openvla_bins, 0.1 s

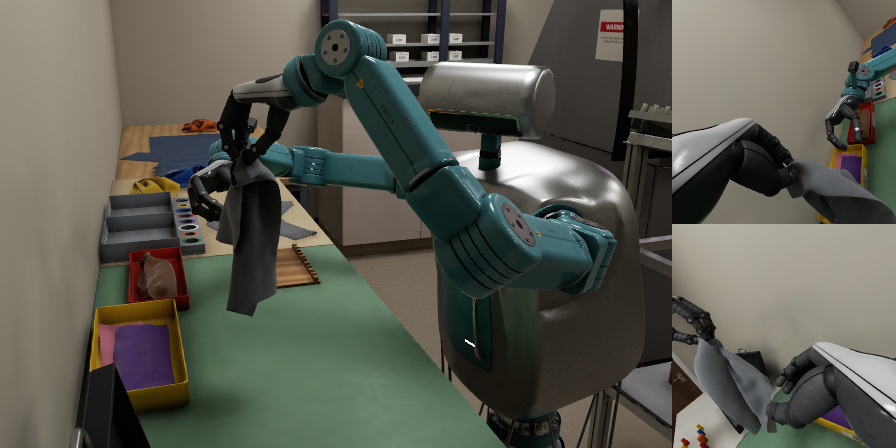R -176 -27 1095, 55 56 -62, -81 18 -56, 24, tips 15 27 124, 21 66 125, 4 66 126. L -127 -98 918, -33 83 44, 83 48 -28, 0, tips 16 -40 123, 22 -54 125, 4 -53 125. Base. Camera 589, 0 -95 -31

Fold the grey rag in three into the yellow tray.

128 127 129 128 127 128 64 128 128 128 128 128 128 128 128 128 128 128 128 128 130 129 0 128 128 128 128 128 128 128 128 128 128 128 128
